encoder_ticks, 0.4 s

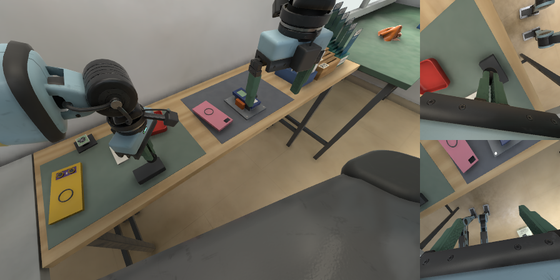R joints 2 134 40 118 126 -75 49, 423 -264 227, 0 0 -100, 0 -100 0, 110. L joints 134 20 -105 103 -81 77 141, 467 46 83, 1 0 -100, -86 50 -1, 6. Torso joints 362. Base. Camera 199 -26 452, 56 -21 -80, -36 -93 0
2074,3576,2500,3396,3476,1194,2610,110,3567,2273,848,3225,1131,2921,3649,6,362,0,0,2048

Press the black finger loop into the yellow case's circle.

2075,3576,2500,3396,3477,1193,2610,110,3594,2447,812,3318,1119,2927,3710,0,361,0,0,2048
